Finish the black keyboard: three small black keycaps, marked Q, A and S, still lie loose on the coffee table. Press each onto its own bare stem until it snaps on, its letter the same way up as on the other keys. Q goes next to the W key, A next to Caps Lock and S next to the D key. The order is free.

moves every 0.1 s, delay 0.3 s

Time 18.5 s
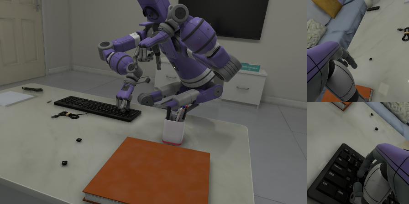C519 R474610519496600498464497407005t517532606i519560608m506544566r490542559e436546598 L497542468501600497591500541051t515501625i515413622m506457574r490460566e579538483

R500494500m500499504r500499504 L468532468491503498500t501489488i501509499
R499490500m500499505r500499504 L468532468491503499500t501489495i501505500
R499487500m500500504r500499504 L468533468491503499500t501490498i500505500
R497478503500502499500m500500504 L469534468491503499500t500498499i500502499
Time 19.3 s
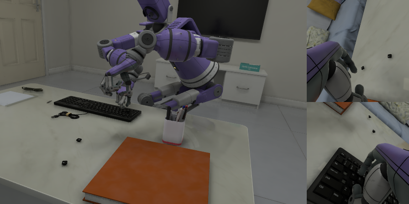C519 R474603519496600498463497407012t517528606i517567608m506543572r490540565e434542598 L472568440507596474594502534016t517476606i517433608m506457574r490460566e565519475

R475461531501511500500 L469535469491503498500t501495500
R472465535501511499500 L470533471492503498500t501495499i501506498m500500499r500500499
R470468537501511499500m500500501 L471532471492502498500t500501500i500501500m500499500
R469473538501511499500 L473528474492502499500t500499500i500502500
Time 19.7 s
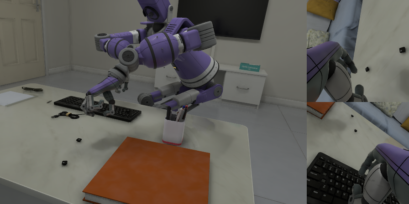C519 R467585527498600498450497413011t517528606i517567608m506543574r490540566e428533606 L460582426510592463595501530015t517475606i517433608m506457574r490460566e544509471

R467476540501512499500 L476525477493502499500t500500501i500497501m500500501r500500501
R467479541501511499500 L480519480495502499500r500500501
R467481541501511499500 L482515483496501499500i500499500
R469483538501510500500 L485511486496501499500
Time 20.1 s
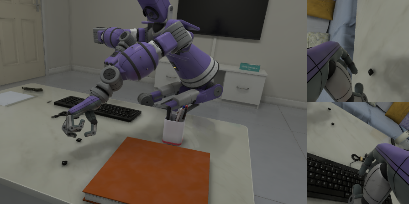C519 R454572542499600499437498422011t517528606i517567608m506543574r490540566e422525622 L448595413513587453596500527012t517473606i518435607m506456574r490460565e521514473

R473487533501509500500 L489508489497501500500
R479491526501507499500 L495505493
R484494520500505499500 L498502497499500500500
R491497511500503500500 L499500499
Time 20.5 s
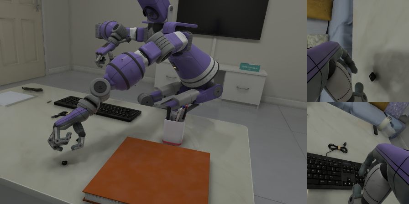C519 R439563559499600500425499434011t517528606i517567608m506543574r490540566e421520642 L441602405514584447597499525012t517472607i518434608m506457574r490460566e508525477

R496499504
L500501500
R500500500
hold
